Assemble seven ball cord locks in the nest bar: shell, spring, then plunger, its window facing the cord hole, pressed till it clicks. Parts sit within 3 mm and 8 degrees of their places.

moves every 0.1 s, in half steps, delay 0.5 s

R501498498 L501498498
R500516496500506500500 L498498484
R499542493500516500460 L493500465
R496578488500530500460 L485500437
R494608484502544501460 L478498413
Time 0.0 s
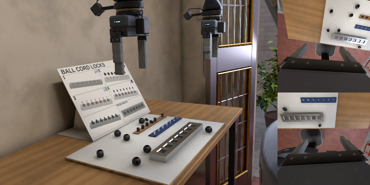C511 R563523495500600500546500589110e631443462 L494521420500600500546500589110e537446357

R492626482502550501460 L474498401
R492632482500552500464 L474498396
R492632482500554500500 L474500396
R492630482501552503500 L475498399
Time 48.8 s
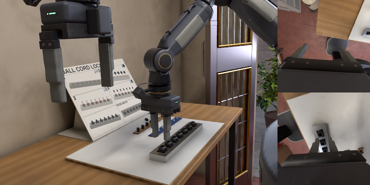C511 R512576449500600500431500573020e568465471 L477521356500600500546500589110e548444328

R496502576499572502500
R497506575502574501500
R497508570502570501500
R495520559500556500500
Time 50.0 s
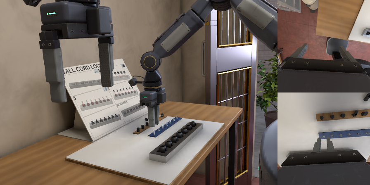C511 R509580489500600500553500585019e567470477 L477521357500600500546500589110e548444328

R501498498
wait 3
R503512499
R503524499500502500500
R504528500
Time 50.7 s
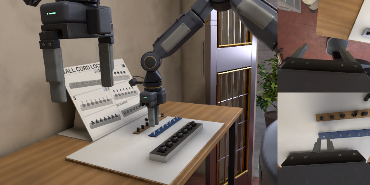C511 R509580488500600500552500585019e567469477 L477521356500600500546500589110e548444328

R502520501
R503512499
hold
hold
R502500501500500500488
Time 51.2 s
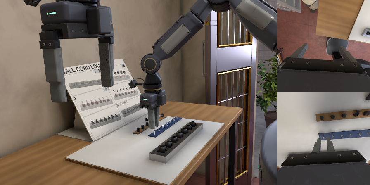C511 R509583488500600500553500585019e565471478 L477521356500600500546500589110e548444328

hold
hold
hold
hold
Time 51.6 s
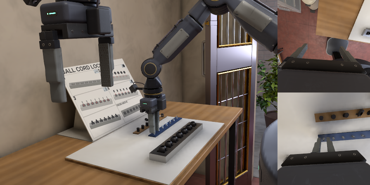C511 R509586488500600500553500585019e565472478 L477521356500600500546500589110e548444328

hold
hold
hold
R503470499
R502442496
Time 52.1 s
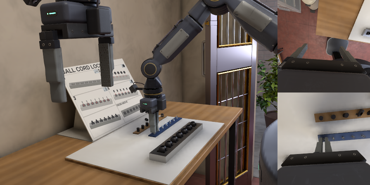C511 R509586488500600500553500585007e565472478 L477521356500600500546500589110e548444328

R503436477
R505454452e518470482
R507472421
R509484400
R509492389
R510498387
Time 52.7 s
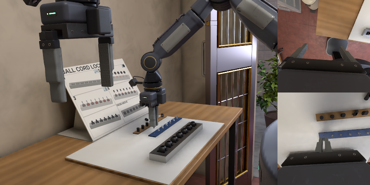C511 R509577487500600500553500585007e568467476 L477521356500600500546500589110e548444328

R509504389
R510506392
R509504411
R506500433
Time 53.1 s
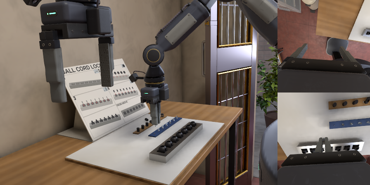C511 R511573467500600500553500585007e569462468 L477521356500600500546500589110e548444328

R505498467
hold
hold
hold
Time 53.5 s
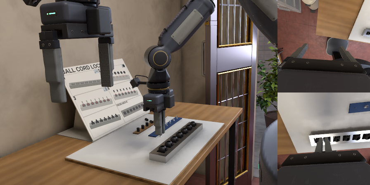C511 R512574446500600500553500585007e566460457 L477521356500600500546500589110e548444328

hold
R502514501
R502526501499500502500
R502530501
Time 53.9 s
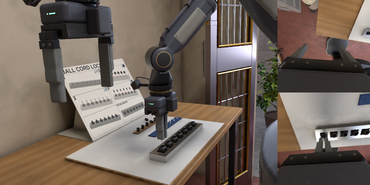C511 R513574442500600500553500585007e566459455 L477521356500600500546500589110e548444328

R502522501
R502512501
R502504501500500500512
hold
hold
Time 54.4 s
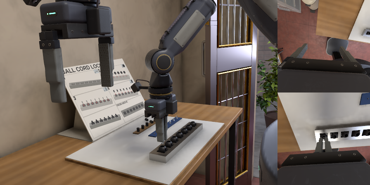C511 R513578442500600500553500585007e563461455 L477521356500600500546500589110e548444328

hold
hold
hold
hold
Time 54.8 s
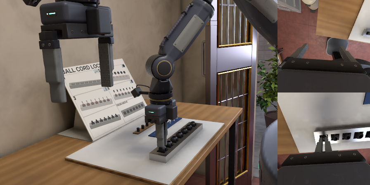C511 R513580442500600500553500585007e562462454 L477521356500600500546500589110e548444328

hold
R502492501502500501512
R502486501502496501500
R503486499500484500500
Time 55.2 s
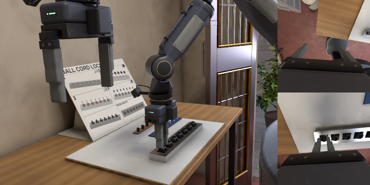C511 R513580442500600500553500585019e562462454 L477521356500600500546500589110e548444328

R504494502500470500500
R502498501500452500500
R502498501500436500500
R502498501500430500500
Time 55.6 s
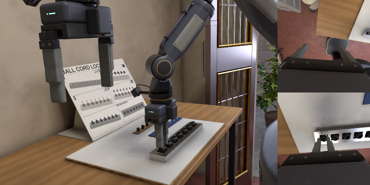C511 R512579442500600501552500585023e563461454 L477521356500600500546500589110e548444328

R502498501500428500500
R503498499500428500500
R502498501500428500500
R502498501500426500500
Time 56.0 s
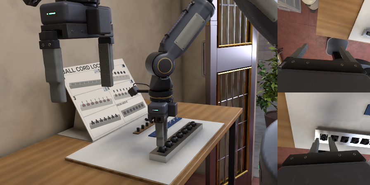C511 R513578442500600500523500597031e564462458 L477521356500600500546500589110e548444328

R502498501500428500500
R503498499500428500500
R503498499500430500500
R504498502500444500500
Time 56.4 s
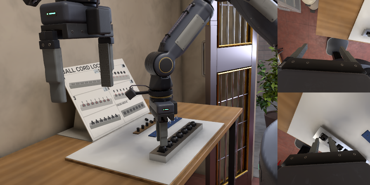C511 R513578442500600500471500596031e564464463 L477521356500600500546500589110e548444328

R502500501500458500500
R502512501500476500500
R502522501
R502524501
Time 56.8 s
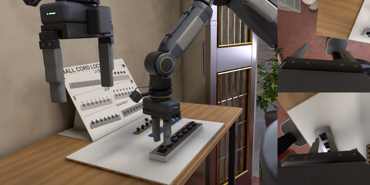C511 R513578441500600500427500568031e564466468 L477521356500600500546500589110e548444328

R503520499
R503512499
R502506501500500500484
hold
